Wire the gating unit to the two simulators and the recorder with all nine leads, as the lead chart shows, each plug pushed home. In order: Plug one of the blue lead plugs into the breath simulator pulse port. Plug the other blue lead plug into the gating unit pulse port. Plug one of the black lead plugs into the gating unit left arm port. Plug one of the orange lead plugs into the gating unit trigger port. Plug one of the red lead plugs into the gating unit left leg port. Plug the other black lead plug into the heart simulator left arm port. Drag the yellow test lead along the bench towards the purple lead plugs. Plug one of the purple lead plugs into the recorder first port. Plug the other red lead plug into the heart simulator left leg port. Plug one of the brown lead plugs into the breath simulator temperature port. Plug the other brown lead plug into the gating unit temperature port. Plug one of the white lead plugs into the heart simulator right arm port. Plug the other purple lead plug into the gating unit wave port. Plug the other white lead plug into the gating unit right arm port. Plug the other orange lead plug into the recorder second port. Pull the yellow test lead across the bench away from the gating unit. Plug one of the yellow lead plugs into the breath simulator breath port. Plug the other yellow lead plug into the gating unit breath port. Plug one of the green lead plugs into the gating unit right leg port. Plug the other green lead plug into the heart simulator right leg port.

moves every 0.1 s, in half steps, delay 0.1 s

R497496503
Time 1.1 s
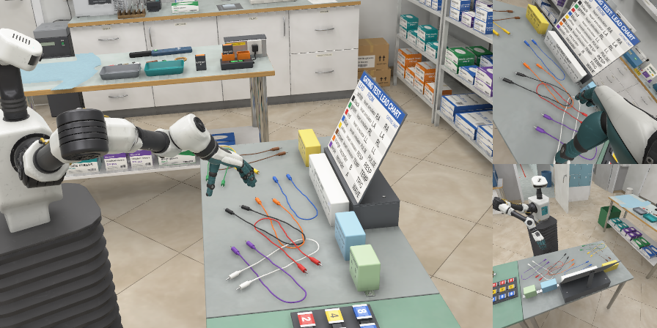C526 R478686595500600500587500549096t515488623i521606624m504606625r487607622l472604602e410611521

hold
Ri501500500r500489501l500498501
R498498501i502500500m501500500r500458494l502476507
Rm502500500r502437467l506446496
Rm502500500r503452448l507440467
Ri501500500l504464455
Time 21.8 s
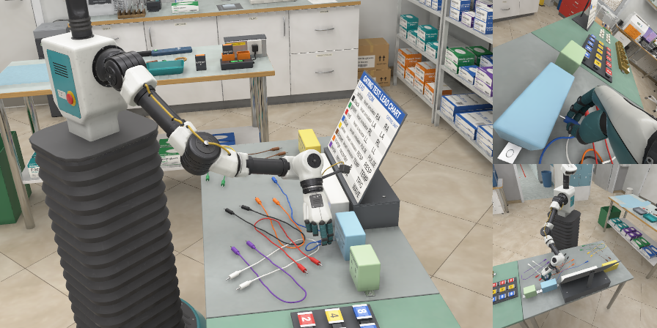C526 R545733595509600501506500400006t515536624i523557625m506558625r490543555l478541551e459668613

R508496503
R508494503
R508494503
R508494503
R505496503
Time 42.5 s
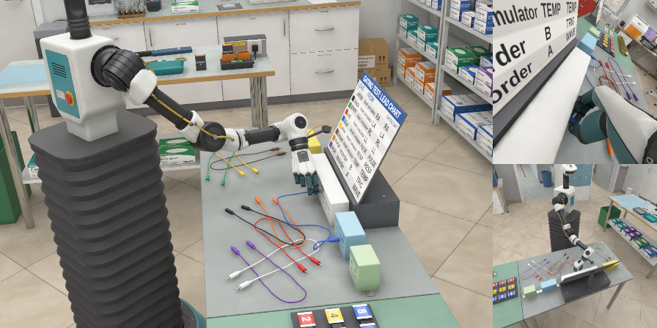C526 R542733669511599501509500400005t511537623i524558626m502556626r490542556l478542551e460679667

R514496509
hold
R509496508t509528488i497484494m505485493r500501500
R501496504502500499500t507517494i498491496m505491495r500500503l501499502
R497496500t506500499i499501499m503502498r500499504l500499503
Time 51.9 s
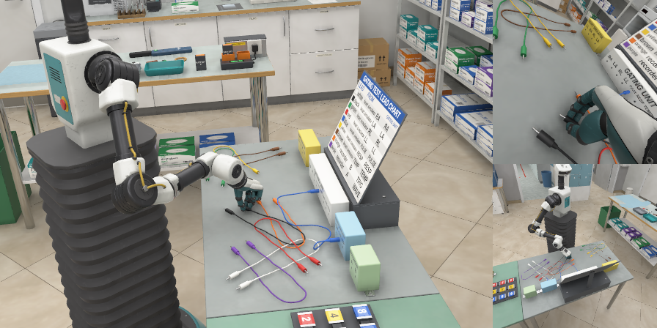C526 R487739657494600505563500578007t516536624i523557625m506557625r490541558l479541552e416681583

R515452502499510498500
R525446502499522498500
R533452498499540498500r499501499
R537464497499554498500
R537474497497562500500
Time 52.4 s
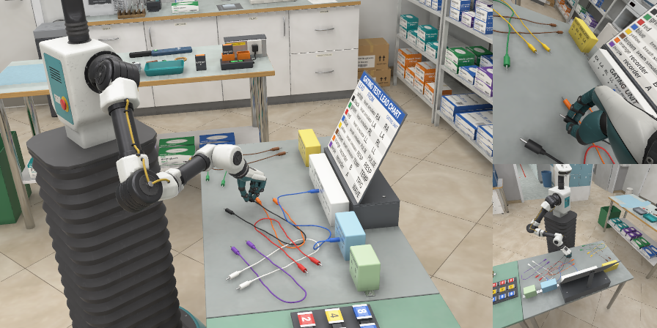C526 R492729657495600506577500564007t516536624i523557625m506557625r490542556l478542551e419679582

R536480498496566498500
R533482498496566498500
R530486501496566498500
R528488502496566498500
R525490505496566501500
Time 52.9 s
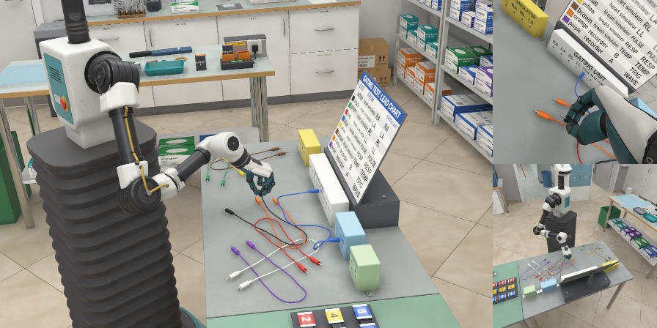C526 R501724656499600506599500513007t516536624i523557625m506557625r490543556l478542551e415693603

R524490506496566501500
R523490509496566501500
R520492511496566501500
R520492514496566501500
R520494514496564501500
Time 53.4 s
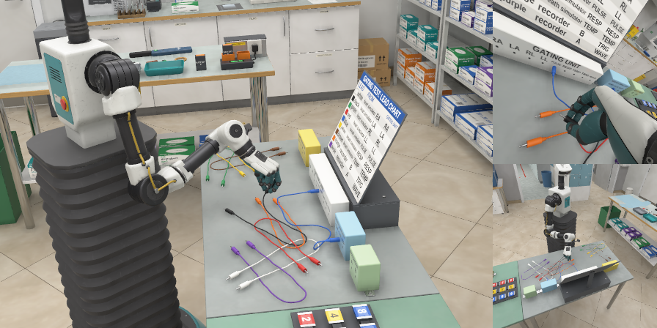C526 R507723657501600503591500458007t516536624i523557625m506557625r490543556l478542551e419699629

R522494516496564501500
R523494517497564503500
R527494519497560503500
R534494515497544503500
R539494514498526501500
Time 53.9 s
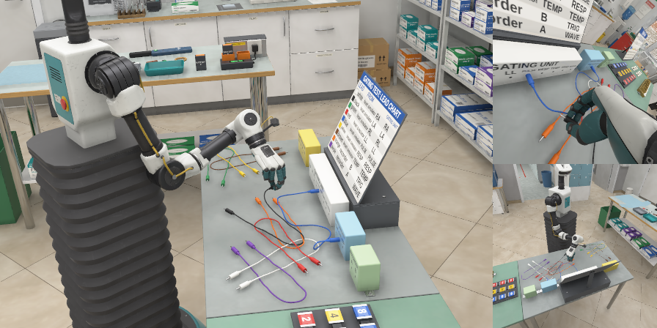C526 R513722661500600500556500417007t516536624i523557625m506557625r490543556l478542551e432695647

R527494506500512500500
R510496502
hold
Rt501520492
hold
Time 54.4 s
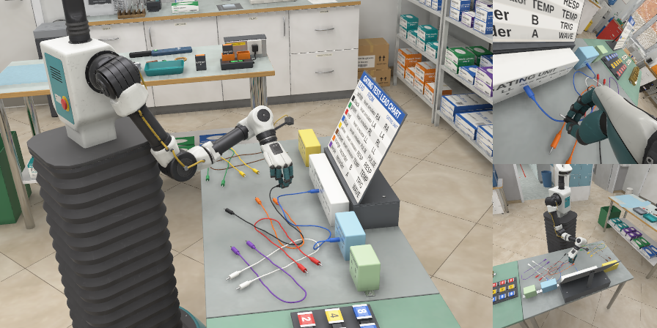C526 R518721662500600500549500413007t516536624i523557625m506557625r490543556l478542551e436693649

B503502504
B512506515
B522512528
B528516535
B527516535
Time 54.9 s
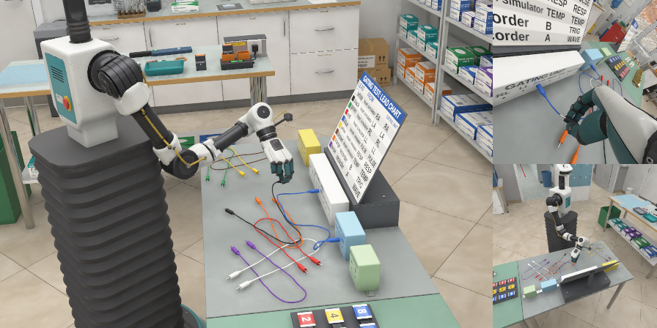C526 R520721676500600501554500416007t515536624i523557625m506557625r490543556l478542551e440693662

B520512526
B510506512
hold
hold
hold
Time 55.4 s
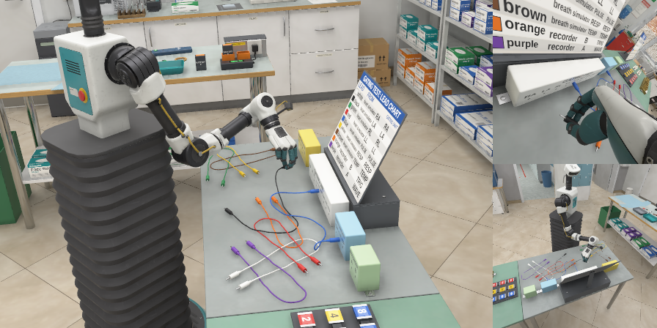C526 R523721694500600500559500419007t515536624i523557625m506557625r490543556l478542551e443693670

hold
hold
hold
hold
hold
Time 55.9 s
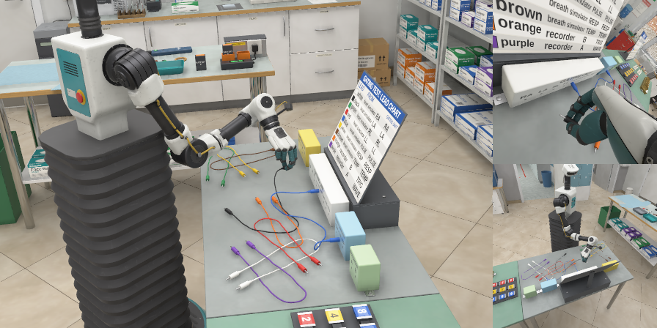C526 R523722694500600500559500419007t515536624i523557625m506557625r490543556l478542551e443693671

hold
R507500502502512499500
R517506507502524496500
R523514509503540495500
R523520509502550493500
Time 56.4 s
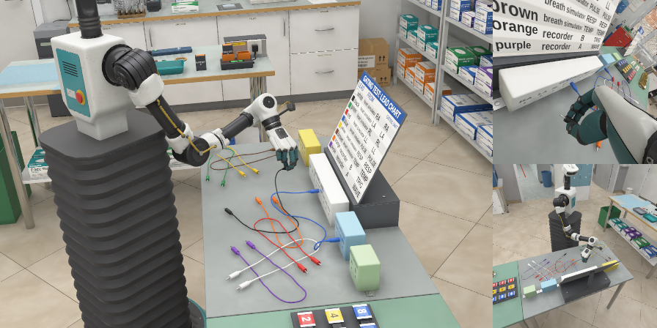C526 R525723694502600501550500414007t515536624i523557625m506557625r490543556l478542551e447691674

R525524507502554493500
R522528507502550493500
R520532504502540493500
R517528504500526494500
R510516502
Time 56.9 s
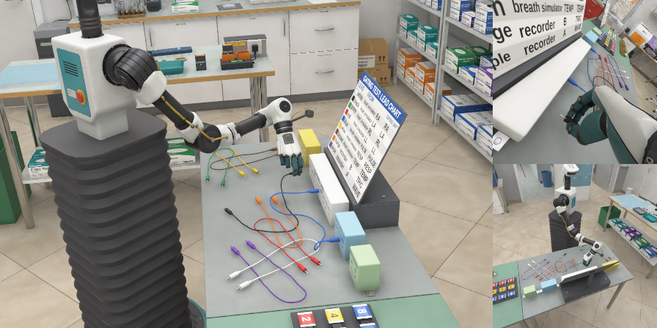C526 R532731696508600501512500401007t515536624i523557625m506557625r490543556l478542551e455683682

hold
R497498500
hold
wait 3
R498496501
R504496502500498503500
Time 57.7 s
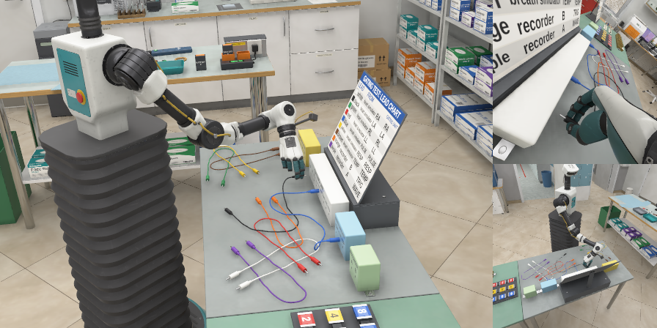C526 R533732696508600500509500400007t515536624i523557625m506557625r490543556l478542551e456682682

R508498503501496504500
R511496504
R510498502500498503500
R510496502
R510496502
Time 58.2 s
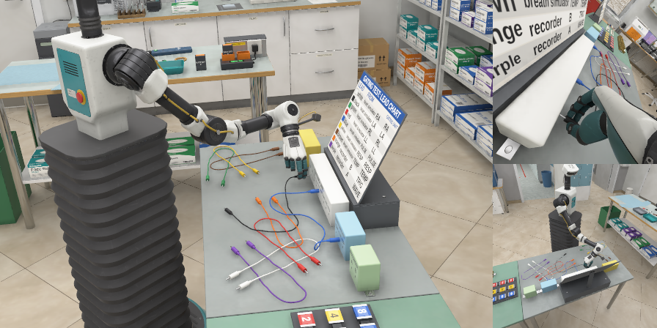C526 R536733697505600501512500401007t515536624i523557625m506557625r490543556l478542551e459679684

R510496502
R508496501
R508494501
R507496502
R504496502
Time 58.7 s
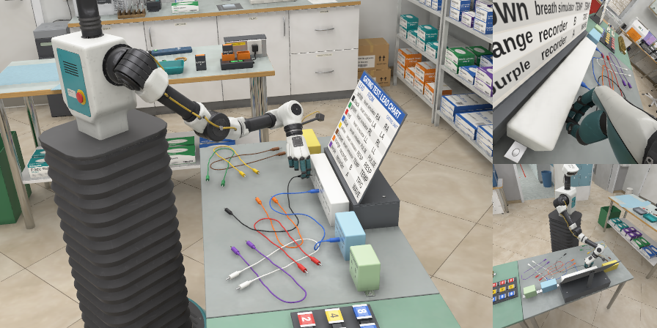C526 R539733697505600501512500401007t515536624i523557625m506557625r490543556l478542551e462676686

R504494502
R505494503t501519493i498489496
R505496503
R505496503
R507496502
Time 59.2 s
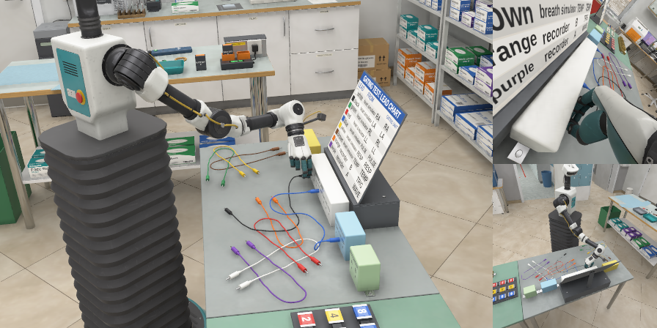C526 R540733697505600500511500401007t515536624i523557625m506557625r490543556l478542551e463675687

hold
R505496503
R505496503
R505494503
R498496501500500500500
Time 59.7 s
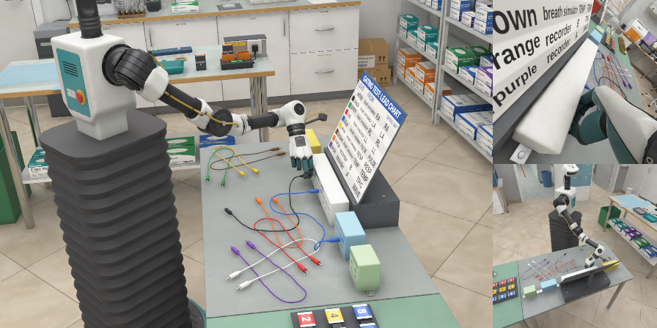C526 R541733697505600500511500401007t514536624i522557625m506557625r490543556l478542551e464674687

hold
hold
R497496503
hold
hold
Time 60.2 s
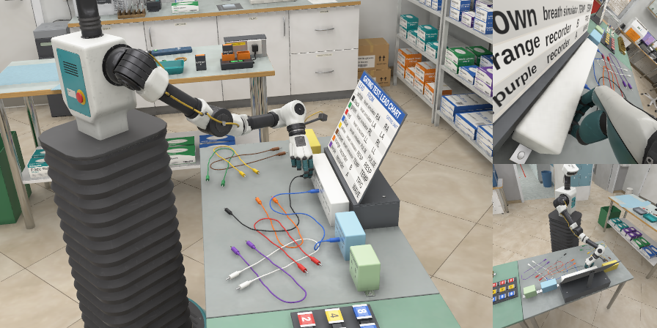C526 R541733697505600500511500401007t515536624i523557625m506557625r490543556l478542551e464674687

Rt502517494i499490496
R497496503500498497500t501508498i500495498m500496498
Rt500499500i500501500m500501500
Rt500498500i499503500m500503500
Rt500497500i499503500m500503500
hold
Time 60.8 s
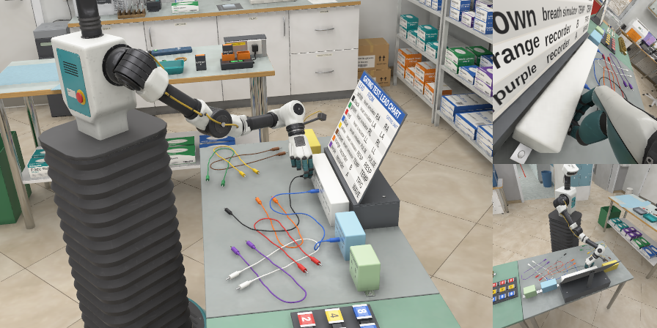C526 R541733698506600500512500401012t515533624i522561625m506560625r490543556l478542551e463675687

Rt500499500
R489498499502502496500
R482500497502502490500
R476502497501502489500
R479500497501502492500
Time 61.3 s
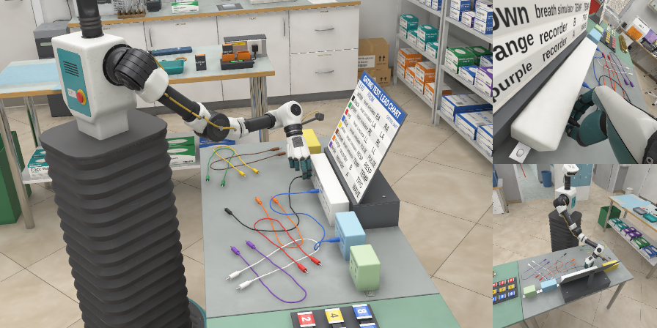C526 R538733697510599501511500401014t515532624i522562625m506561625r490543556l478542551e459679684

R486498499500502494500
hold
R497498500i501500500m500501500r500500503l500499504
hold
Rl501499502
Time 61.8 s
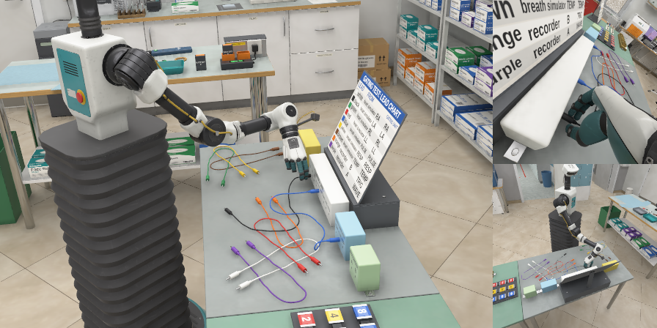C526 R537734697513599501510500400015t515532624i523562625m506562625r490542558l478541554e458681684

Rr500499501l501499501
Rr500499501
hold
Rr500500502l500500502
Rt500499500i500501500r500498503
Rr500498503
Rr500499503l500500502
hold
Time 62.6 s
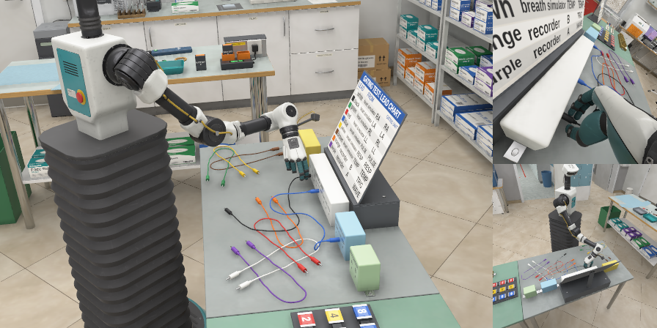C526 R537734697513599501510500400016t515531624i523562625m506562625r490540563l478540557e458681684

Rt500504500i501495500m500495500r500501503l501499503
R497496497
Rt500504500i500494500m500495500
Rt500499500i499500500m500495500
R500498500m500495500
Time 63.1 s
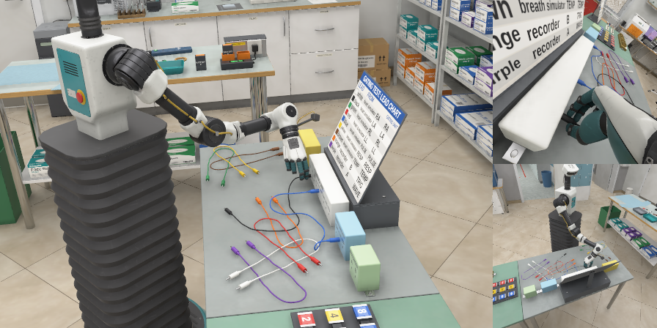C526 R537734697513599501510500400009t515533624i524559626m506556626r490540566l479539560e458681683

R501496502t500505499i499495499m500498499
R505496503t502518494i499489496m500495496r500500498l500501498
R508496506t504528489i498485495m499490494r500500497l501500497
R514494507t505531486i497484493m499487492r500500497l501500497
R518492508m499487493r500500497l501500497
